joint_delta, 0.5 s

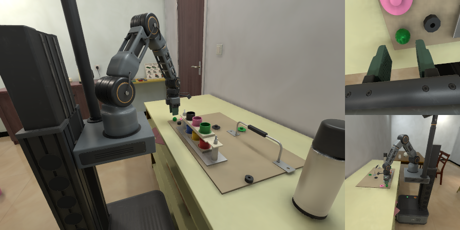R joints -39 34 116 -1 30 39, 377 251 829, 0 -1 -100, 1 -100 1, 42. Torso joints 486. Base. Camera 90 -632 1181, 28 89 -37, 95 -31 -4

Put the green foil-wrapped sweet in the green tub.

R503518498503483495500 B500500500
